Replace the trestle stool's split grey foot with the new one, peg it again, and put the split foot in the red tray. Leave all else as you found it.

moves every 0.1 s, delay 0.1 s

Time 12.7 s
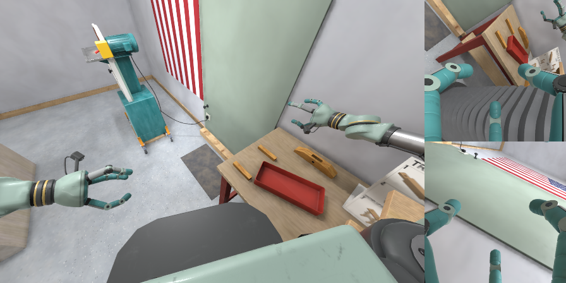C548 R601599385461531587498406533102t500441647i551529647m449529647e642556269 L434606300577550541541413528069t500543646i537479646m463479646e357563215

R502505504496504500500 L501502499500499497500
R502505504496503500500 L501502499
R502505504496503501500e498501507 L500502499501499498500
R503505504496503500500t500501500i499499500m501499500e498500507 L501503499501498498500t500499500i499500500m501500500
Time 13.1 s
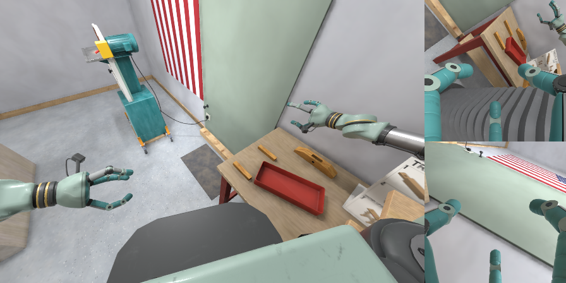C548 R602601387464534587500407537102t500441647i551529647m449530647e641557271 L434607300578547541539412528069t500543646i537479646m463479646e357563214

R504505503495504499500e498499506 L501504500501498497500t500493499i492505499m508505499
R505506502494504498500t500501500e499499506 L502504500501498497500t500499500i499500500m501500500
R506506501493503498500e499499505 L502505501501498497500t500492499i490506498m510506498
R507506501493503499500e499499505 L502505500501498497500t500501501i502499501m498499501
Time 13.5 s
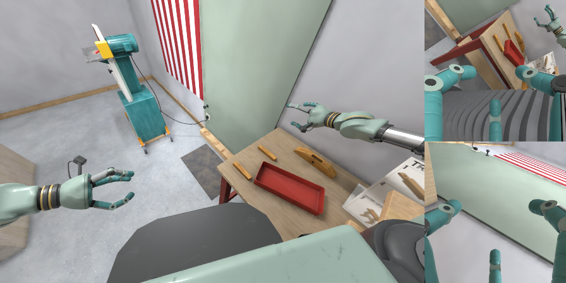C548 R604604388469541586501410543100t500442647i550529647m450529647e641557273 L435609301578544544535410528060t500539646i532481646m468481646e357565214

R507507500493503499500e499499505 L502505500501498497500
R507507500493504499500e498499506 L502504501501498497500
R507507500493504498500 L503505501501498497500
R508507500492504498500 L503506501502498496500t500498500i498501500m502501500
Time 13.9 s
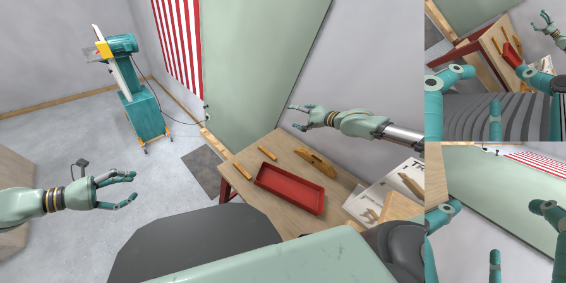C548 R606607388472547584501413549100t500442647i550529647m450529647e640557274 L435611301579541546532409528062t500539647i534481647m466480647e357566214

R511508497488503497500t500506500i492496500m508496500 L506509503502496495500t500494499i493504499m507504499
R514508493484502497500t500502500i498499500m502499500 L509513505502495493500t500498500i498501500m502501500
R516509489480501496500t500507500i490495500m509495500 L512516507502494492500t500496500i497502500m503502500
R520511484476501495500t500499500i497499500m503498500 L515519509502493491500t500496499i495503499m505503499
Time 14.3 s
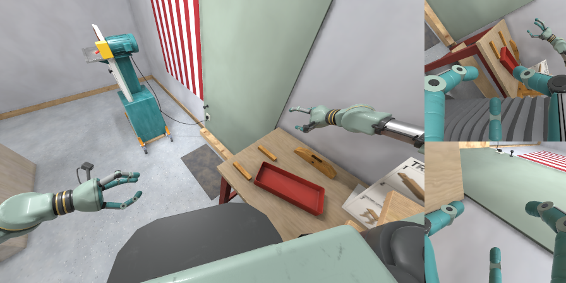C548 R611611387477562575500423564091t500446647i546526647m454527647e640556276 L438616303579534551523407527055t500536647i530483647m470482647e358572216

R526513480473501494500t500507500i488493499m512493499 L519521512501492491500t500497500i497502500m503502500
R532514475470502493500t500499500i502501500m498501500 L522522514500491492500t500494499i493504498m507504498
R537514472469502492500t500502500i498498500m502499500 L525522515500491493500t500487496i485509494m515509494
R539514468469501491500i505503500m495503500 L526520516499491495500t500496501i498501501m502501501
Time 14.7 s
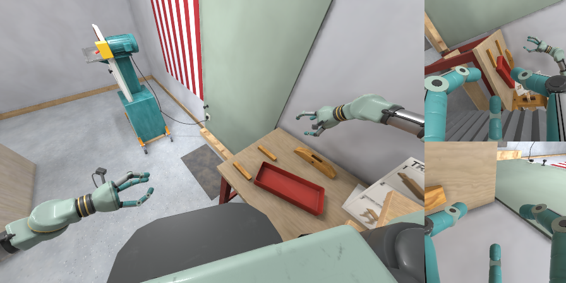C548 R619616380482581555497443582080t500449647i540523647m460523647e639555278 L444622307577527557513405528043t500531646i525486646m475485646e360582218

R540514465469500490500t500503500i501501500m499501500 L528519516498492496500t500494499i492504498m508505498
R541514461468499490500 L529516515497493497500t500503502i504498503m496498503
R541514460469499490500t500504500i499499500m502499500 L531514514497493497500t500496499i496502499m504502499
R536512464473499491500t500504499i493496499m507496499 L531513514497493498500t500487495i485509493m515508493
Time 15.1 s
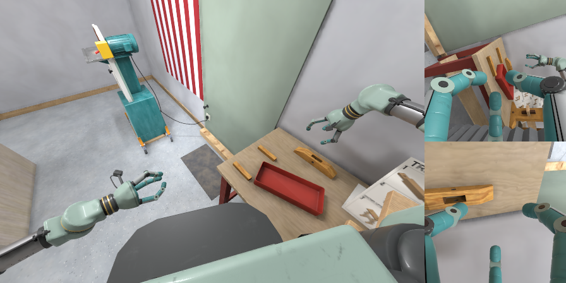C548 R634623366493598519492480598082t500451647i542525647m458525647e636555285 L455629314573525564504405531031t500525646i519489645m481489645e364592229

R529511471479500492500t500502500i499499500m501499500 L532513513496493499500t500497501i499501502m501501502
R518516480487500494500 L532513512495493501500t500500502i501500503m499500503
R509523489 L532514510494493503500t500503504i504498505m496498505
R503532495 L533514507494492504500t500498502i499500502m501500502
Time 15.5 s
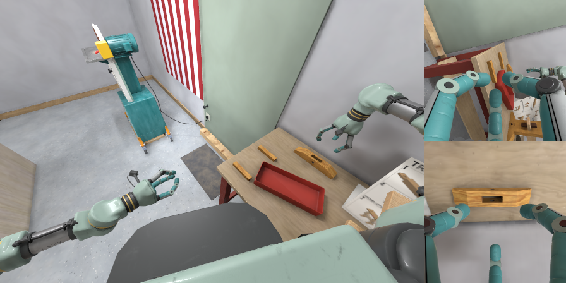C548 R642627358499600501491499600077t500453647i540523647m460523647e634555288 L464633318568527568501407535022t500520646i516491646m484491646e367595239

R500539498 L534513504494492505500t500496500i496502500m504502500
R499544499 L536510502495492504500t500494500i496502500m504502500
R499545499e489507518 L536507500495491504500t500495498i494503497m506503497
R499540498e488503521 L531504499496492502500t500486493i483510490m517510490
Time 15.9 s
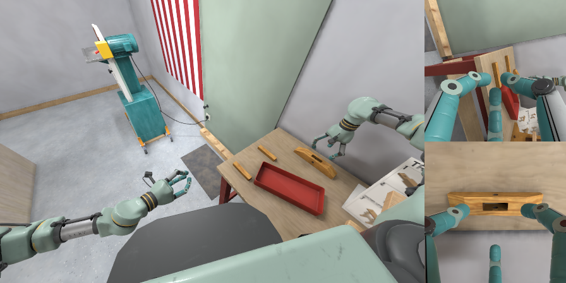C548 R642643358500600499491501600078t500453647i541523647m459524647e631560292 L477638320559535573502409542012t500515647i512493646m488493646e377602256

R500532499 L524501497497493501500t500495500i497502500m503502500
R501520498 L514499498t500492496i490506494m510506494
Lt500503503i503498503m497498503
Lt500497498i495503497m505503497
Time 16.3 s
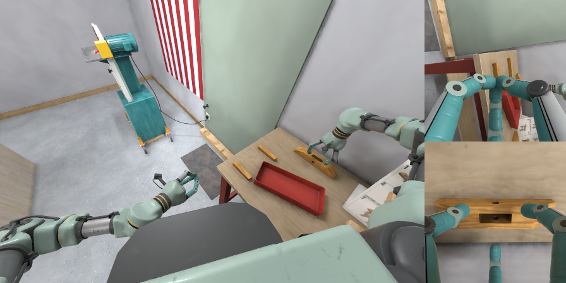C548 R642651358500600500491500600078t500453647i541523647m459524647e629560295 L483638320554538575500411545000t500509644i506497644m494497644e383607259

Lt500487493i484509489m516509489
Lt500499500i498500500m502500500
Lt500492496i489505494m511505494
R499498499 Lt500502502i503497503m497498503
Lt500496498i494503497m506503497
R498496498 L499498498t500501502i502498502m498498502
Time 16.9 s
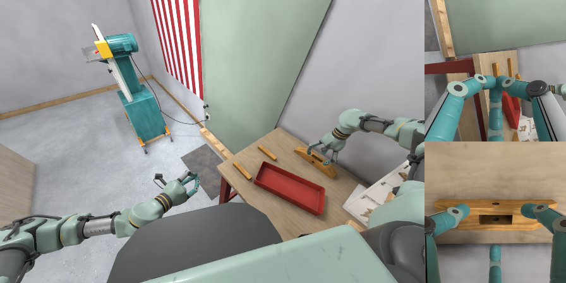C548 R642652358500600500491500600078t500453647i541523647m459524647e629560296 L484638320554538575500411545001t500509646i507496646m493497646e384607260

Lt500501501
R498496498 Lt500501501m498498501
hold
hold
R498506499t500499500
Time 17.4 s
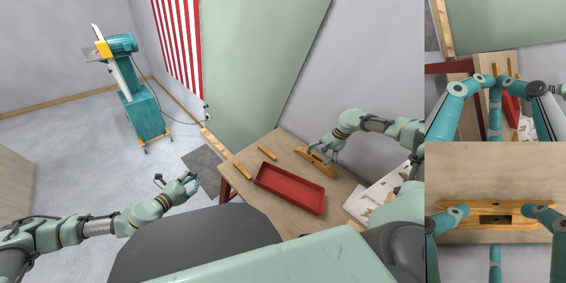C548 R642651358500600500491500600078t500453647i541523647m459524647e629560296 L483637320554538575500411545003t500510647i508495647m492495646e383607260

R498514499
R497521499
R498523499t500504500i496498500m504498500
R498521498t500505500
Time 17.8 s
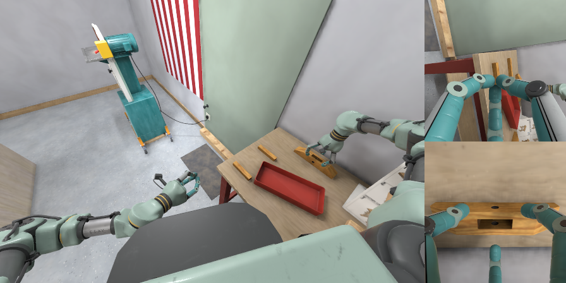C548 R641656358500600500491500600078t500453647i541523647m459524647e627563298 L483638320554538575500411545004t500510647i508495647m491495646e383607260

R498517498t500505500i496497500m504497500
R499510498t500505500i496497500m504497500
Rt500505500i496497500m504497500
Rt500505500i495498500m505498500
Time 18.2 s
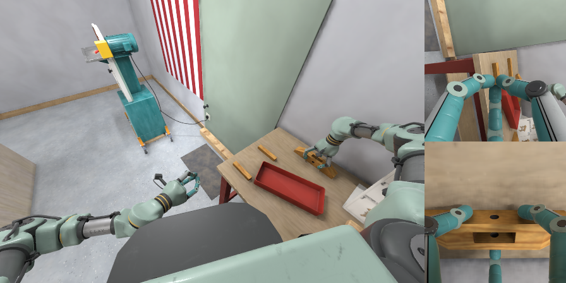C548 R641662357500600500491500600069t500458647i537521647m463521647e626565299 L483638320554538575500411545004t500510647i508495647m491495646e383607260

Rt500505500i495498500m505498500
Rt500505500i495498500m505498500
Rt500505500i495497500m505497500
Rt500499500i495497500m501500500
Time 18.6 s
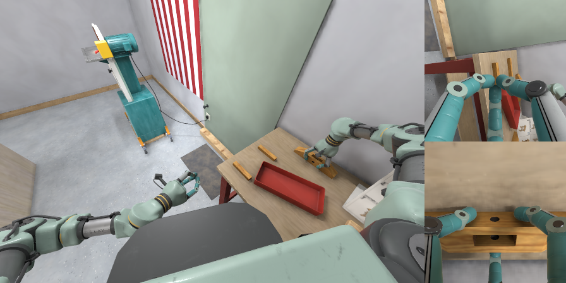C548 R641662357500600500491500600057t500464647i532518647m468519647e626566299 L483638320554538575500411545004t500510647i508495647m491495646e383607260

Rt500499500i495497500
Ri494498499m500500499
Ri494498499
R499495499i494498500
R499489499t500502500i498500500
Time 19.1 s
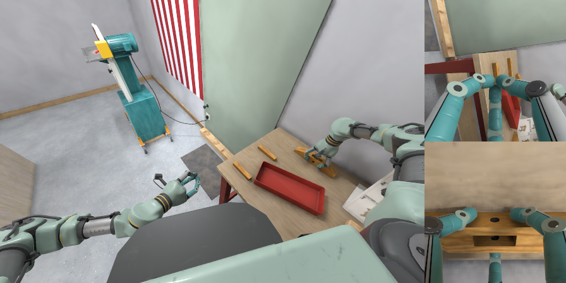C548 R641662357500600500491500600055t500463647i528514647m467519647e626566299 L483638320554538575500411545004t500510647i508495647m491495646e383607260

R499480499t500507498i493497497m508496498
R499471498t500512497i487494495m515492496
R500461498t500514496i483492493m519489494
R500451498i485494494
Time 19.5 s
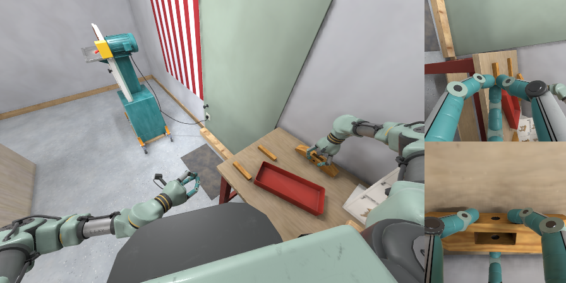C548 R641658357500600500491500600049t500468646i525512646m467519647e627563297 L483638319554538575500411545004t500510647i508495647m491495646e383607260

R500443499501500499500t500510497i484496494m521489493
R500436499502500498500i486499495m521488493
R500432498504500497500i487501496e513478478 Le501500501
R500429498506500496500i487502496
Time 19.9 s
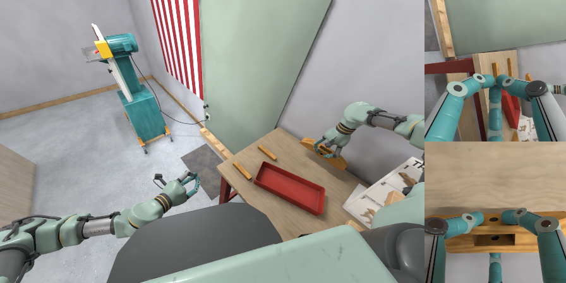C548 R641641358501600501491499600041t500474645i520506644m467519647e632556291 L483638320554538575500411545004t500510647i508495647m491495646e383607260

R499429497507500494500i487503496m520487493
R499429498508500494500i486504496
R499429498508500493500
R499428498508500493500
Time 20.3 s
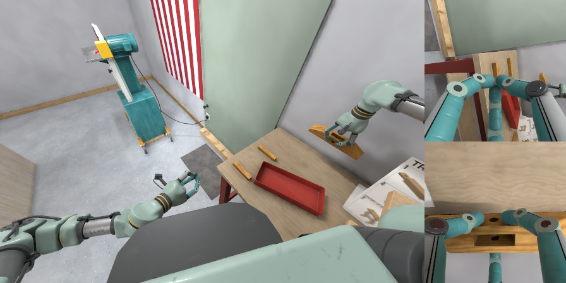C548 R642618358506599509491492599041t500474645i520506644m467519647e637551282 L483638320554538575500411545004t500510647i508495647m491495646e383607260

R498429498508500493500
R498432498508501493500t500506498i486504497m521487493
R498438498507501494500
R498446498506500495500i486505496
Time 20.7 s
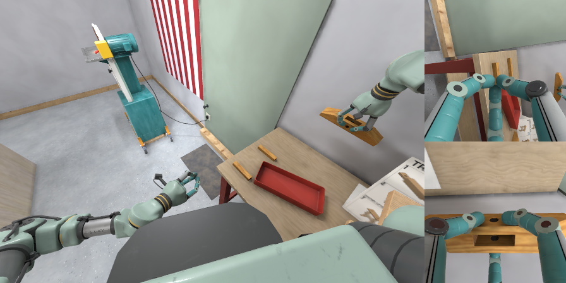C548 R642595358514597518490483598041t500474645i520507644m466519647e638549277 L483638320554538575500411545004t500510647i508495647m491495646e383607260

R499459498505500496500
R499475498
hold
hold
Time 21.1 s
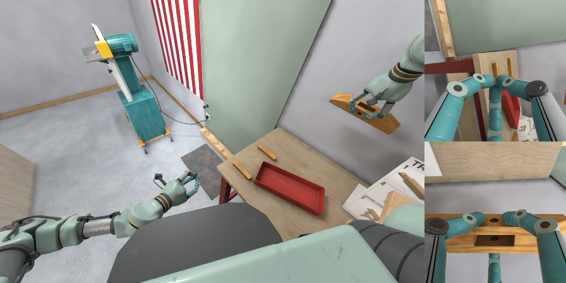C548 R642580358519595524490478597041t500475645i519508645m465518647e638547277 L483638320554538575500411545004t500510647i508495647m491495646e383607260

hold
Rt499505498i487506496m523488492
B499500499
Rt500507498i488496495m523489493 B495498492
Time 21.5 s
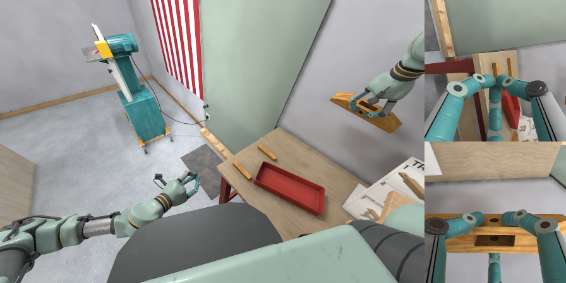C548 R642580358519595524490477597041t500475645i519508645m465518647e638547277 L483638320554538575500411545004t500510647i508495647m491495646e383607260

B486493479
B476489463
Ri487500495m521487493 B467485450
B460483439
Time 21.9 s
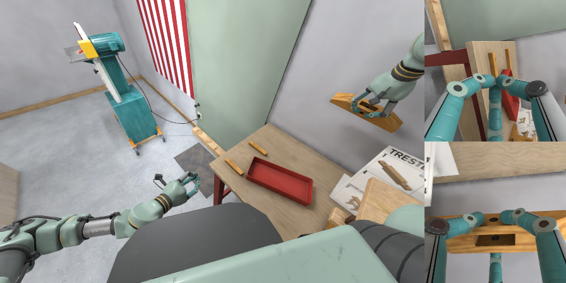C549 R643580356520595524489478597039t500475645i519504644m467520647e640547274 L484638318554537575500411545004t500510647i508495647m491495646e385607258

Rt500506497i487503496m520485493 B455481432
B452480429
L496499500 B452480429
Ri487504496m520486493 B455482432
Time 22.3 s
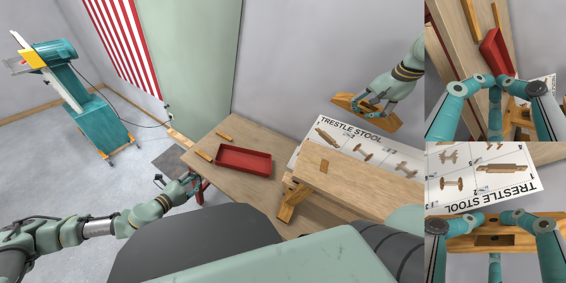C548 R642580357519595524490477597039t500475645i519504644m467519647e634547282 L483637319554538575500411545004t500510647i508495647m491495646e380608258

B461484439
B468486450
B476489464
B486493479
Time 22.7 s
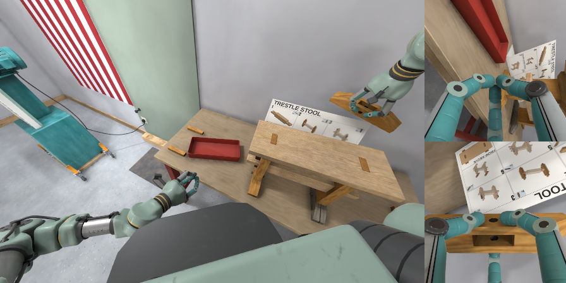C548 R641580359519595525490477597039t500475644i518505644m466518647e637547279 L482637321554537575500410544004t500510647i508495647m491495646e382607261

Ri488505496m521486493 B495496490
B497493488
B495484476
B491475461
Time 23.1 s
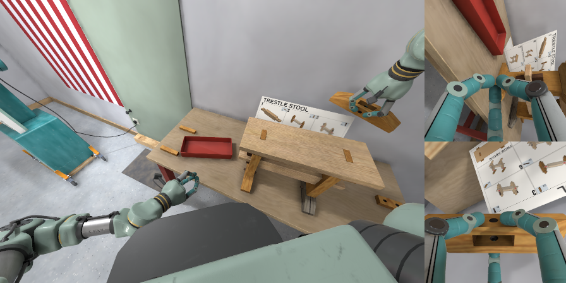C549 R642579358520595524489478597039t500475644i518506644m466518647e641546277 L484638320554537575499411545004t500510647i508495647m491495646e386607259

B487467448
L508497495 B484460438
B482456431
Ri487506496m521485492 B481455428
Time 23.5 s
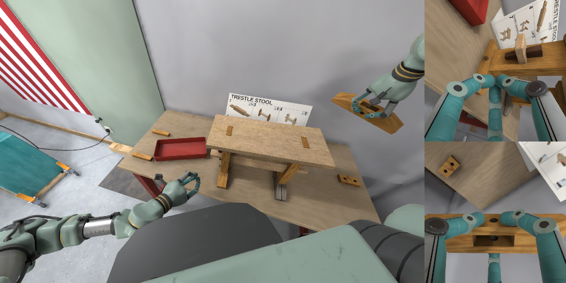C549 R643580357519595524490477597039t500475644i518506644m465518647e635547280 L484637319554537575500410545004t500510647i508495647m491495646e380608257

B482456429
B483458433
Ri490498496m524489493 B485463440
B487469450
